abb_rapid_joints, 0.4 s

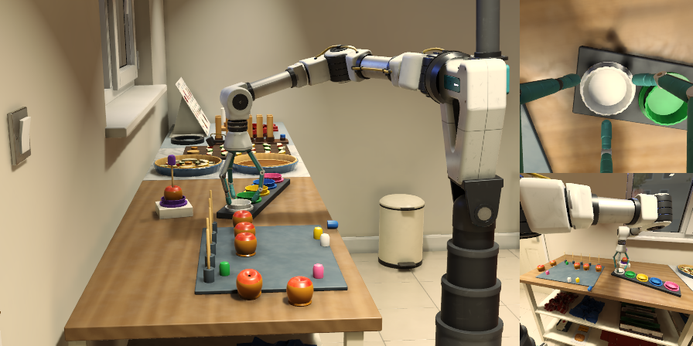R joints 100 61 -113 78 -83 74 -37, 572 -409 854, 0 0 -100, -62 -79 0, 77, tips 0 -45 199, 39 22 199, -38 22 199. Torso joints 336. Base. Camera 571 1597 1379, -3 -98 -22, -100 3 -1
MoveAbsJ [100.4,61.3,-113.4,78.1,-83.2,74.3,-36.7], vmax, fine, tool0;
g_MoveTo 76.6;
Set_thumb [0.0,-44.9,199.3];
Set_index [38.7,22.3,199.3];
Set_middle [-38.4,22.4,199.2];
Set_torso [336.5];
Set_base [0.0,0.0,0.0];

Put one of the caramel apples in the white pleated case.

MoveAbsJ [104.3,57.8,-110.8,84.7,-83.2,79.6,-26.7], vmax, fine, tool0;
g_MoveTo 74.2;
Set_thumb [0.0,-43.9,199.3];
Set_index [37.7,22.3,199.3];
Set_middle [-37.4,21.4,199.2];
Set_base [0.1,0.0,0.0];
